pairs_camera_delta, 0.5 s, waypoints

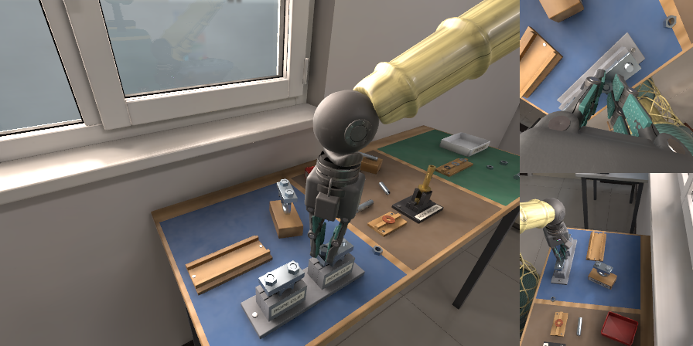R 120 129 489, 1 86 50, 88 23 -41, 15. Camera 465, -1 -86 -51

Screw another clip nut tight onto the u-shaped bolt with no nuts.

position x=+0 y=-1 z=+0 rotation rx=-0.3 ry=-35.5 rz=-20.9 grip=+15
